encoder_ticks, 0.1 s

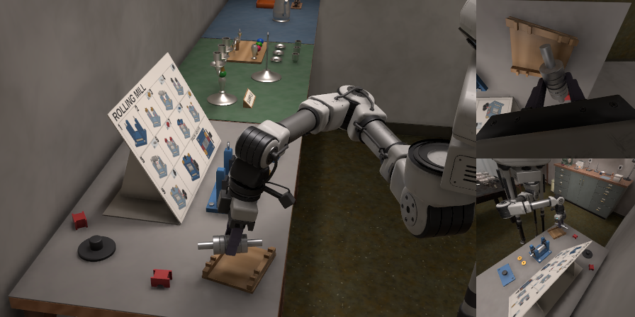R joints 55 95 -77 134 -87 88 -129, 608 97 87, 19 11 -98, -48 87 0, 38. Torso joints 603. Base. Camera 227 910 788, 36 -79 -49, -91 -42 1
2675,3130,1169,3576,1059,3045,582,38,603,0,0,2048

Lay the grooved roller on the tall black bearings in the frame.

2678,3142,1201,3563,1072,3068,671,0,605,0,0,2048
